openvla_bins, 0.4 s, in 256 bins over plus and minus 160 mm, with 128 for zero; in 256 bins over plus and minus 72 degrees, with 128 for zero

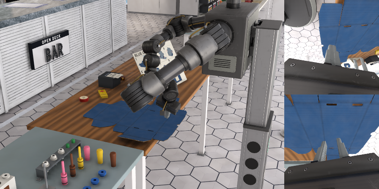R 31 21 2064, -10 99 8, 98 11 -14, 30. L 124 104 1858, -1 61 79, -82 -46 34, 0. Base. Camera 924, -1 -92 -39

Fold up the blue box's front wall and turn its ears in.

112 183 136 125 146 131 70 168 167 141 131 111 113 1 128 128 128
